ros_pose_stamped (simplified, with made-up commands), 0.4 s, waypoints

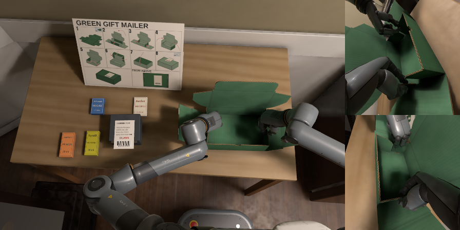R 489 -137 56, -23 -13 -96, 63 73 -25, 0, tips 16 40 123, 24 51 123, 6 45 64, -14 42 56. L 524 96 47, 36 19 -91, -37 93 5, 0, tips 14 -33 123, 24 -47 124, 6 -45 63, -14 -43 56. Base. Camera 124 204 1213, 35 2 -94, 3 -100 -2
right_pose: {position: {x: 0.4887, y: -0.1373, z: 0.0556}, orientation: {x: -0.352, y: -0.926, z: 0.104, w: 0.084}}
right_gripper: {position: 0.0000}
right_thumb: {thumb_x: 0.0165, thumb_y: 0.0397, thumb_z: 0.1229}
right_index: {index_x: 0.0239, index_y: 0.0510, index_z: 0.1226}
right_middle: {middle_x: 0.0056, middle_y: 0.0447, middle_z: 0.0637}
right_ring: {ring_x: -0.0135, ring_y: 0.0424, ring_z: 0.0558}
left_pose: {position: {x: 0.5238, y: 0.0964, z: 0.0472}, orientation: {x: -0.181, y: 0.961, z: 0.063, w: 0.201}}
left_gripper: {position: 0.0000}
left_thumb: {thumb_x: 0.0144, thumb_y: -0.0326, thumb_z: 0.1226}
left_index: {index_x: 0.0235, index_y: -0.0475, index_z: 0.1239}
left_middle: {middle_x: 0.0056, middle_y: -0.0454, middle_z: 0.0635}
left_ring: {ring_x: -0.0136, ring_y: -0.0432, ring_z: 0.0565}
base: {forward: 0.0000, left: 0.0000, turn_left: 0.000}

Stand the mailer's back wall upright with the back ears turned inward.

right_pose: {position: {x: 0.4874, y: -0.1385, z: 0.0468}, orientation: {x: -0.352, y: -0.925, z: 0.108, w: 0.090}}
right_thumb: {thumb_x: 0.0185, thumb_y: 0.0567, thumb_z: 0.1169}
right_index: {index_x: 0.0229, index_y: 0.0390, index_z: 0.1176}
right_middle: {middle_x: 0.0056, middle_y: 0.0448, middle_z: 0.0637}
right_ring: {ring_x: -0.0134, ring_y: 0.0421, ring_z: 0.0562}
left_pose: {position: {x: 0.5219, y: 0.0968, z: 0.0844}, orientation: {x: -0.180, y: 0.961, z: 0.065, w: 0.200}}
left_gripper: {position: 0.0148}
left_thumb: {thumb_x: 0.0158, thumb_y: -0.0208, thumb_z: 0.1232}
left_index: {index_x: 0.0250, index_y: -0.0700, index_z: 0.1239}
left_middle: {middle_x: 0.0056, middle_y: -0.0439, middle_z: 0.0690}
left_ring: {ring_x: -0.0136, ring_y: -0.0407, ring_z: 0.0615}
